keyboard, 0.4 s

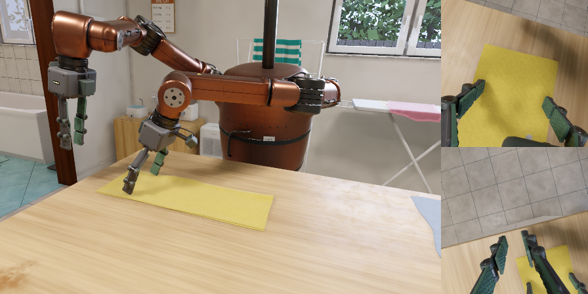R -376 239 716, -16 98 6, 34 0 94, 30. L -200 347 715, -37 92 13, 33 0 94, 113. Camera 366, 1 33 95, 100 -4 0

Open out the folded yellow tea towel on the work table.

L> d33 r26 s36 l1 x27
